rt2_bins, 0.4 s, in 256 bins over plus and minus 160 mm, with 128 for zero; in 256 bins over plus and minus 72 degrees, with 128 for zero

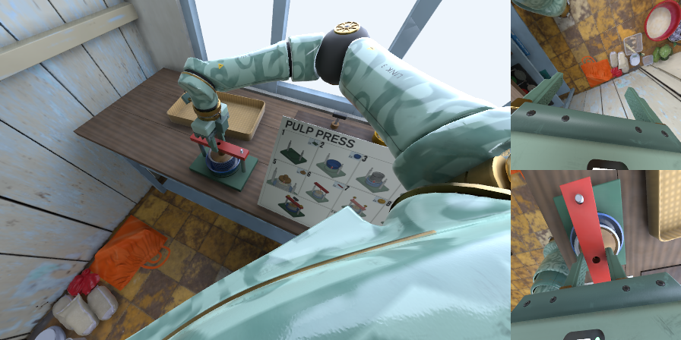R 533 -98 131, -1 0 -100, 61 -79 0, 34. L 326 554 330, 0 0 -100, 0 100 0, 110. Base. Head -28 58. Camera 153 -32 556, 47 -25 -85, -47 -88 0

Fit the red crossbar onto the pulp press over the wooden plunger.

0 128 128 128 128 128 127 140 128 128 128 128 128 128 0 128 128 128 128 128
